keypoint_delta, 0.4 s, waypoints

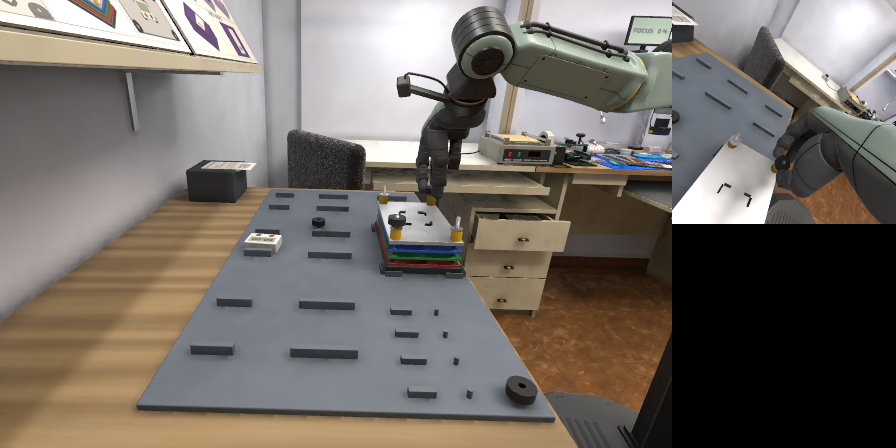R 181 183 688, -1 100 0, 8 0 100, 16, tips 12 39 147, 33 71 149, 7 77 150, -14 52 68. Base. Camera 281, 1 36 93, 100 -3 0

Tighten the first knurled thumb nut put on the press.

R502500500499500486501500514t506493501i499510500m501505500r500499506 B500500500
